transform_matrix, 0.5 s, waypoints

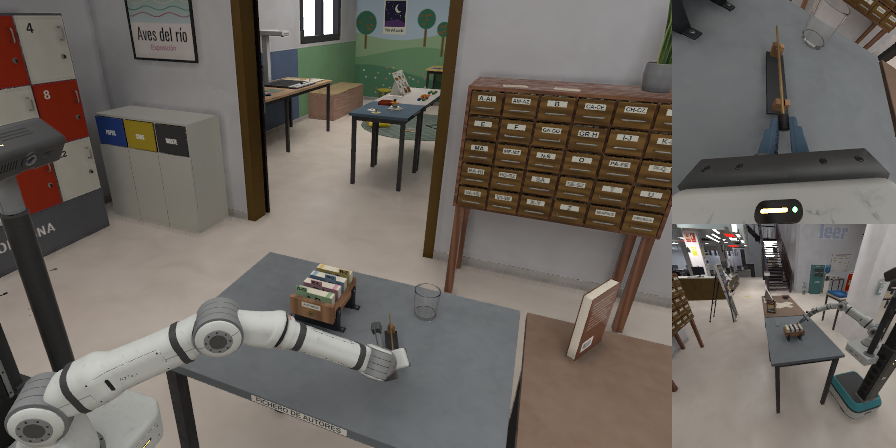R 693 522 42, 7 76 -64, 88 25 40, 14. Base. Camera 847 -442 926, -29 85 -43, 94 33 1
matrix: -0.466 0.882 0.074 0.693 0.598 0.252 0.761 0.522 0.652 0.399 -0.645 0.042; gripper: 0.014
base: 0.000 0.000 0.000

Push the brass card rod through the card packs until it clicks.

matrix: -0.203 0.977 0.070 0.552 0.675 0.087 0.733 0.405 0.710 0.196 -0.677 0.074; gripper: 0.000
